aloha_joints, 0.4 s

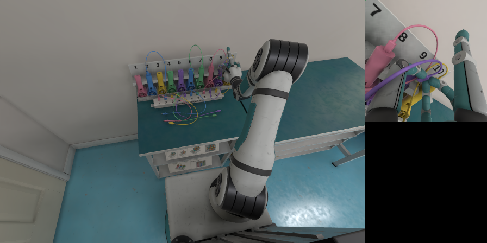R joints 26 42 108 -28 -62 112, 762 -230 189, 100 -3 -1, -3 -99 -15, 10, tips 0 -13 132, 95 -31 143, 6 12 133, -7 10 132, -100 -32 140. Torso joints 622. Base. Head -10 56. Camera 13 173 756, 55 -10 -83, -17 -99 0
[0.462, 0.735, 1.882, -0.497, -1.087, 1.962, 0.06, 0.000, -0.013, 0.132, 0.095, -0.031, 0.143, 0.006, 0.012, 0.133, -0.007, 0.010, 0.132, -0.100, -0.032, 0.140, 0.622, 0.000, 0.000, 0.000, -0.172, 0.973]

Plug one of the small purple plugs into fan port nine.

[0.425, 0.714, 1.884, -0.459, -1.065, 1.810, 0.00, 0.000, -0.005, 0.126, 0.099, -0.033, 0.140, 0.002, 0.004, 0.127, -0.003, 0.004, 0.127, -0.100, -0.032, 0.140, 0.622, 0.000, 0.000, 0.000, -0.172, 0.973]
